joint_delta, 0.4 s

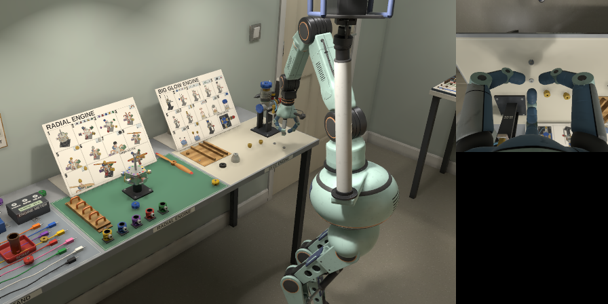R joints 41 24 121 12 29 -93, 296 -273 879, 1 0 -100, 75 67 0, 25, tips 0 -21 132, 17 11 133, -18 10 133. Torso joints 268. Base. Camera -357 1651 1871, 39 -79 -48, -89 -45 2

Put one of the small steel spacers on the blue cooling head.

R494552505526441477499t500500500i500500500m500500500 B500500500
